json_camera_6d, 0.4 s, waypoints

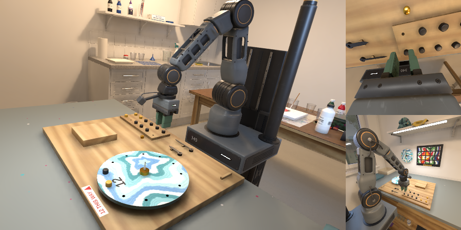R -37 30 845, -13 94 33, -64 -33 69, 26. Base. Camera 393, 12 -93 -33
{"arm": {"position": [-0.037, 0.030, 0.845], "rotation": [-0.757, 0.125, -0.641, -0.641, -0.331, 0.692], "gripper": 0.026}, "base": [0.000, 0.000, 0.000]}

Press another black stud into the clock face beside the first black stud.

{"arm": {"position": [-0.033, 0.039, 0.863], "rotation": [-0.757, 0.126, -0.641, -0.641, -0.332, 0.692], "gripper": 0.026}, "base": [0.000, 0.000, 0.000]}
